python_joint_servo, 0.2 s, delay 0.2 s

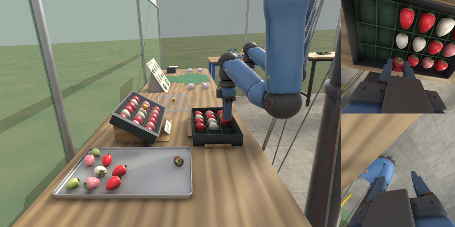R joints 36 -9 123 0 -114 -37, 308 -383 91, 0 0 -100, 1 -100 0, 71. L joints -41 -15 126 0 -111 71, 270 51 78, 0 0 -100, 50 -87 0, 32. Torso joints 767. Base. Camera -52 935 421, 54 -77 -34, -83 -55 -5
right.servo_j([0.630, -0.160, 2.155, -0.004, -1.998, -0.637])
right.gripper.move(0.071)
left.servo_j([-0.712, -0.261, 2.201, 0.000, -1.942, 1.236])
left.gripper.move(0.032)
torso.move(0.767)
base.move(0.000, 0.000, 0.000)

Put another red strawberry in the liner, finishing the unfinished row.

left.servo_j([-0.710, -0.270, 2.167, 0.002, -1.898, 1.234])
left.gripper.move(0.031)
